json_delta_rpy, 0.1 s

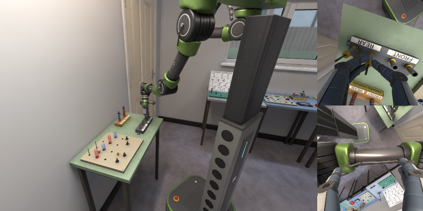R 249 -232 1642, 0 0 -100, 100 0 0, 126, tips 0 -75 146, 12 74 147, -12 74 147. L 566 156 917, 9 -8 -99, -73 68 -12, 4, tips 0 11 145, 12 -9 146, -12 -11 147. Base. Camera -365 775 1537, 70 -57 -43, -63 -78 2

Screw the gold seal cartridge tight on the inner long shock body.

{"left": {"position": {"x": 0.7, "y": 0.5, "z": 0.0}, "rotation": {"roll": 0.1, "pitch": -0.1, "yaw": -12.3}, "grip": 0.00}}
